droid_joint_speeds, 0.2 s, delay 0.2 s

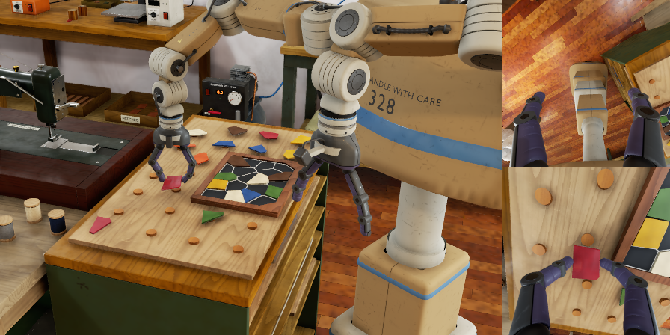R joints 76 93 -107 91 -58 -1 -44, 200 -612 69, 0 -1 -100, -67 74 -1, 41, tips 0 -29 146, 0 29 146. L joints 121 -7 -104 88 -73 31 -85, 346 18 304, 0 0 -100, 0 -100 0, 126, tips 0 75 146, 0 -74 147. Torso joints 630. Base. Camera 1090 588 853, -62 -64 -45, -72 69 1

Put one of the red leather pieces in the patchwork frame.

[-0.08, 0.28, -0.01, 0.68, 0.06, -0.32, -1.51, 0.69, 0.000, 0.000, 0.000, 0.000, 0.000, 0.000, 0.03, 0.00, 0.01, -0.02, -0.02, 0.03, -0.02, 0.00, 0.000, 0.000, 0.000, 0.000, 0.000, 0.000, -0.013, 0.000, 0.000, 0.00]
